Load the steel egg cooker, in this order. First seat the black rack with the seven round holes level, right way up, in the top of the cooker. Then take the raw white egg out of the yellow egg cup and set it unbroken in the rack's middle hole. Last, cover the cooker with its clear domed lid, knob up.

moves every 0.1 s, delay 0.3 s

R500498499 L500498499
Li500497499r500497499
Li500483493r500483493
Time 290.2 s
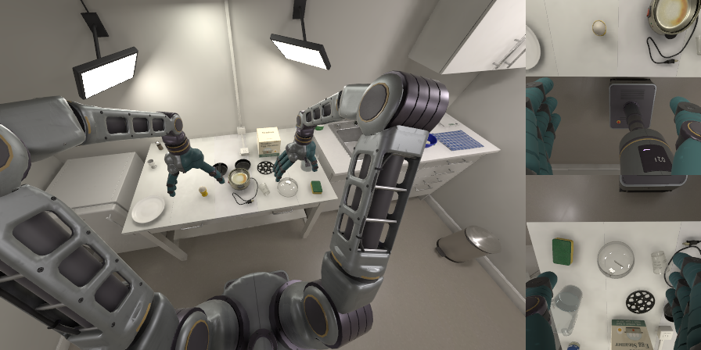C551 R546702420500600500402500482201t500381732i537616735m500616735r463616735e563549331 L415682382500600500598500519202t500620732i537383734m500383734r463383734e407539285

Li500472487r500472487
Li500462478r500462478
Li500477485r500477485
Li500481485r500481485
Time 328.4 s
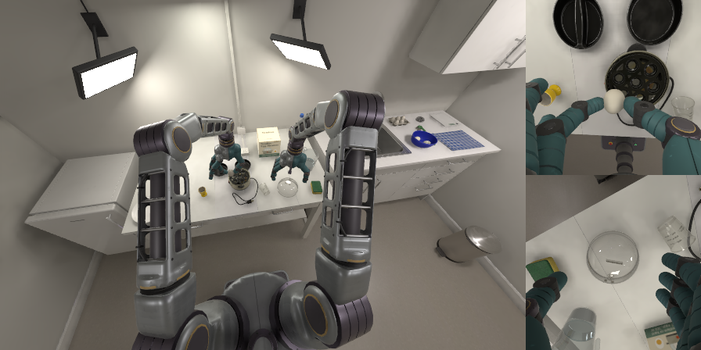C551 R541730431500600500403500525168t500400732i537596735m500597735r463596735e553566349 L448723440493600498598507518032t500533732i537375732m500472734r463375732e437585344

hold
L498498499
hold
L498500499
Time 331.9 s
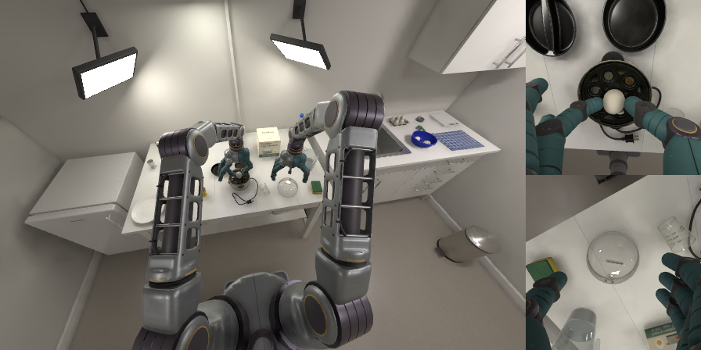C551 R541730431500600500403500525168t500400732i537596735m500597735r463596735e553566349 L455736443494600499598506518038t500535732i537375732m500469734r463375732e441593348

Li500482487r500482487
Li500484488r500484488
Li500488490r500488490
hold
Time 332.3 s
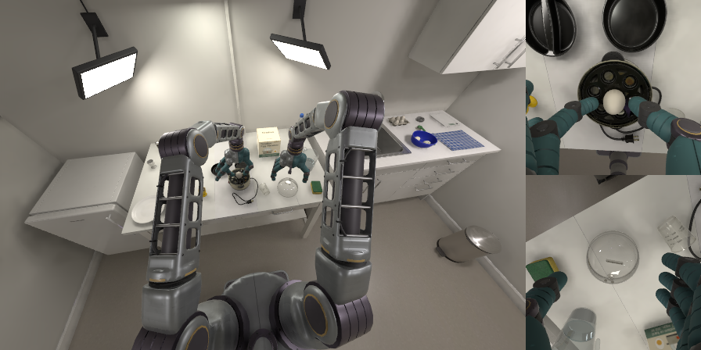C551 R541730431500600500403500525168t500400732i537596735m500597735r463596735e553566349 L455736443494600499598506518055t500543732i537351719m500460734r463351719e441593348

Li500497497r500497497
L499497498i500498499r500498499
L499496498
L499492498
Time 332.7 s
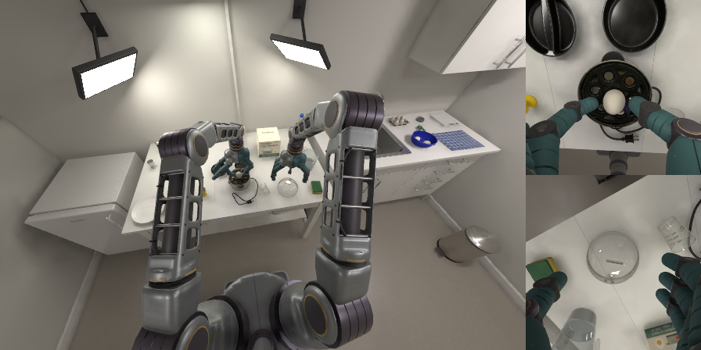C551 R541730431500600500403500525168t500400732i537596735m500597735r463596735e553566349 L455736443494600499598506518055t500543732i537337708m500460734r463337708e441593348

L500488499
L500480499
R499500499 L498472498
R499515499 L487462496
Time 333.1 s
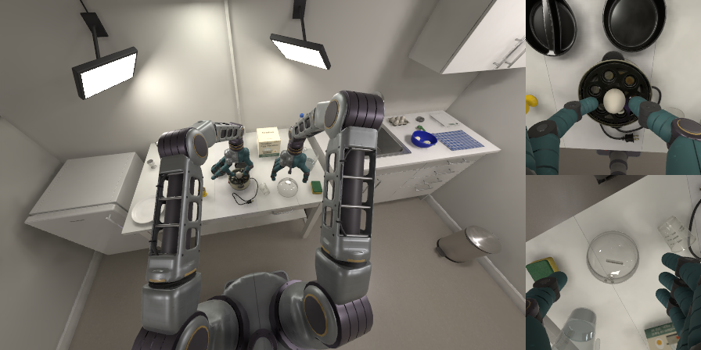C551 R541730431500600500403500525168t500400732i537596735m500597735r463596735e554566349 L455734443494600499598506518055t500543732i537336707m500460734r463336707e441591348

R498533499 L474458491
R498545498 L455467487i500499499r500499499
R497544499 L442483483
R499536499 L433494481e461494490
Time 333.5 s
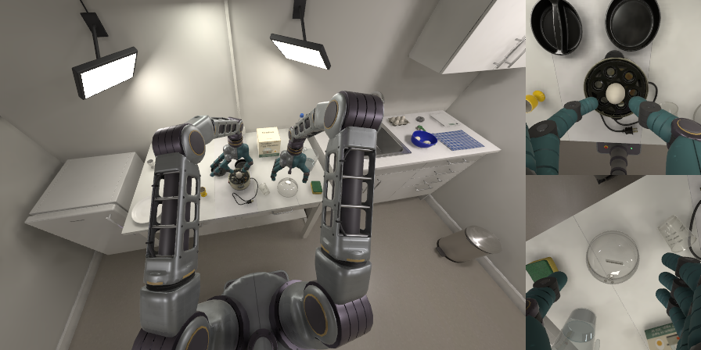C551 R541734431500600500403500525168t500400732i537596735m500597735r463596735e553570352 L453723443494600500598506518055t500543732i537337707m500460734r463337707e438583343

R499527499 L433495480e461497490
R500519499 L434494479i500498498r500498498
R500513498 L435494479
R500506498 L436495480
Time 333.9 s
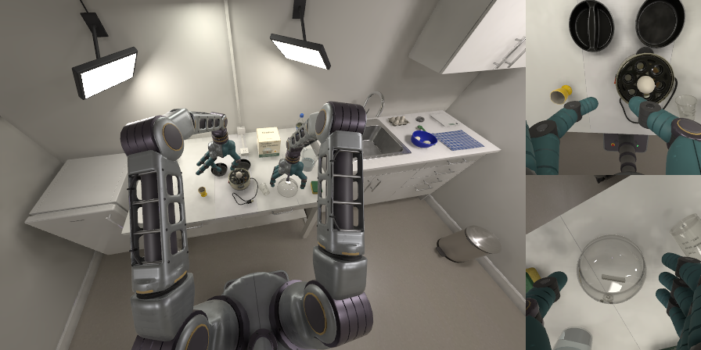C551 R540752431500600499403500525168t500400732i537596735m500597735r463596735e551580359 L430716436494600500598506518055t500543732i537337708m500460734r463337708e423575336

R500501499 L438495481i500497497r500497497
L447496484
L457496487
L470496490
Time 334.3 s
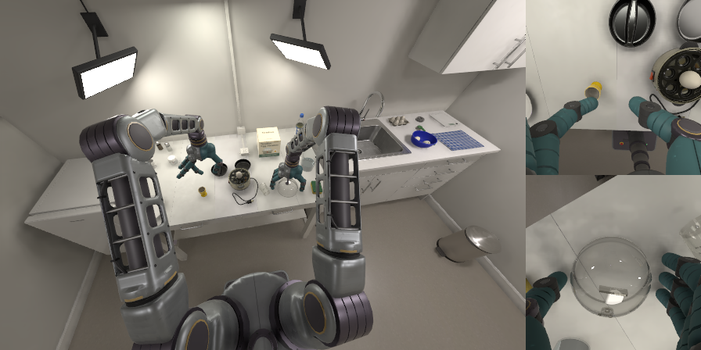C551 R540757431500600500403500525168t500400732i537596735m500597735r463596735e552582361 L404715428495600500598505518055t500543732i537338709m500460734r463338709e411572329

L479497492e489506500
L489498495
L496498498
hold
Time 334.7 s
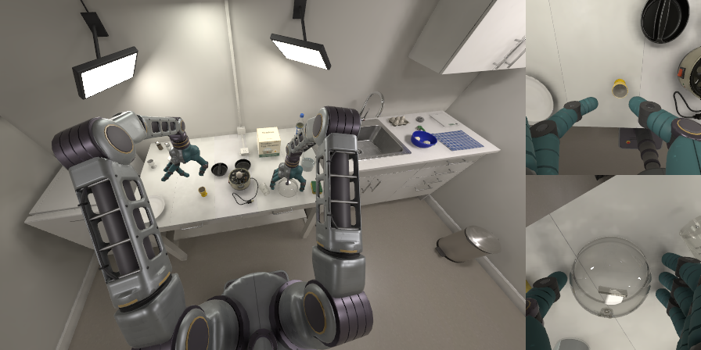C551 R541757431500600500403500525168t500400732i537596735m500597735r463596735e552582361 L388714423495600499598505518055t500543732i537338709m500460734r463338709e404572326

hold
hold
hold
hold
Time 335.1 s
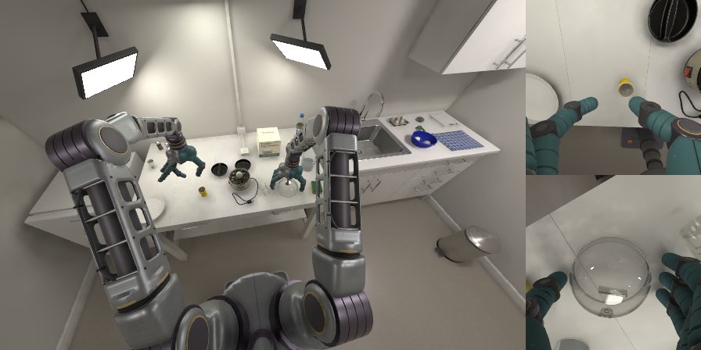C551 R541757431500600500403500525168t500400732i537596735m500597735r463596735e552582361 L386714422495600499598505518055t500543732i537338709m500460734r463338709e403572325

R501498499
hold
L501498499
hold
hold
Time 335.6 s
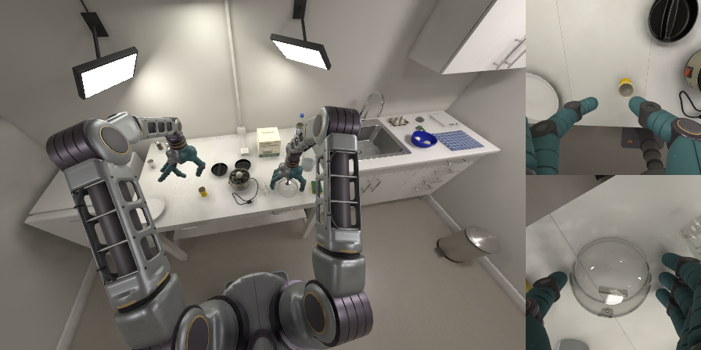C551 R541757431500600500403500525168t500400732i537596735m500597735r463596735e552582361 L386714423494600499598506518055t500543732i537339709m500460734r463338709e403572326

Rt500506500i500495500m500495500r500495500
Rt500511500i500489500m500489500r500489500
Rt500512500i500488500m500488500r500488500
Rt500509500i500488500m500488500r500488500
Rt500506500i500488500m500488500r500488500
Rt500495500i500488500m500488500r500488500
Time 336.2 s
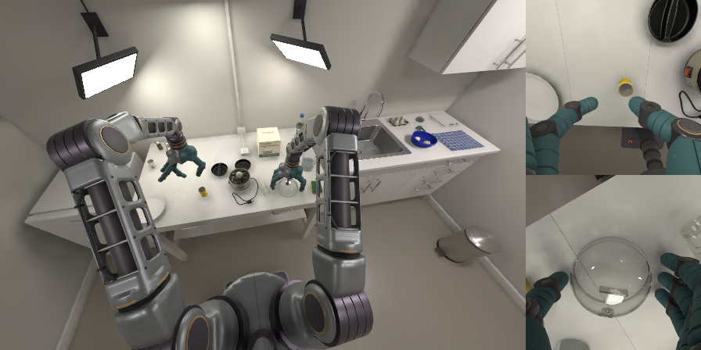C551 R541757431500600500403500525155t500406732i537590734m500590734r463590734e552582361 L386714423494600499598506518055t500543732i537339709m500460734r463338709e403572326

R500498499t500492500i500488500m500488500r500488500
Rt500499500i500501500m500500501r500501500
Rt500509500i500502500m500502500r500502500
Rt500516501i500501500m500503500r500501500
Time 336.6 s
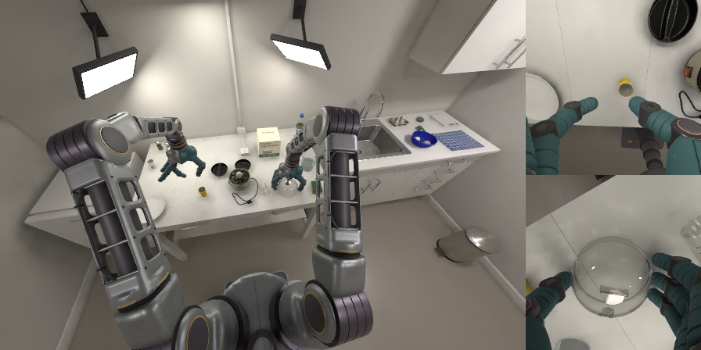C551 R541757431500600500403500525140t500409732i537575734m500578734r463575734e552582361 L386714423494600499598506518055t500543732i537339709m500460734r463338709e403572326

Rt500512501m500496500
Rt500513500i500491500m500486500r500491500
Ri500491500m500482500
Rt500511500i500491500r500493500
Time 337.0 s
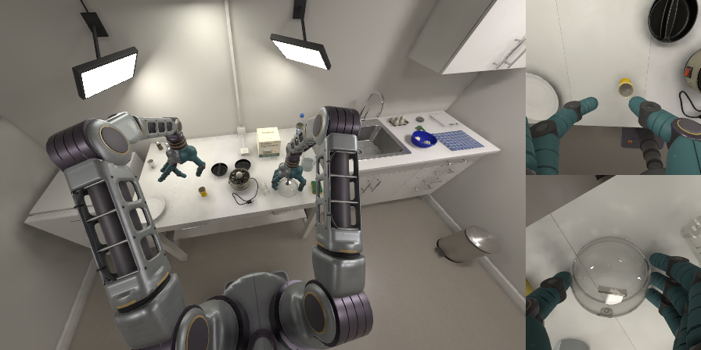C551 R541757431500600500403500525139t500413732i537575734m500580734r463575734e552582361 L386714423494600499598506518055t500543732i537339709m500460734r463338709e403572326

Rt500513500i500493500
Ri500495500m500486500r500497500
hold
hold
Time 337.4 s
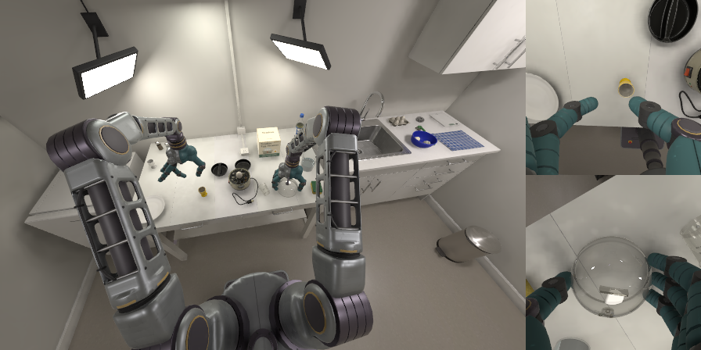C551 R541757431500600500403500525137t500413732i537571735m500578735r463570735e552582361 L386714423494600499598506518055t500543732i537339709m500460734r463338709e403572326

R501491499
R501484499
R500474499
R499466498
R500452499
R498441499
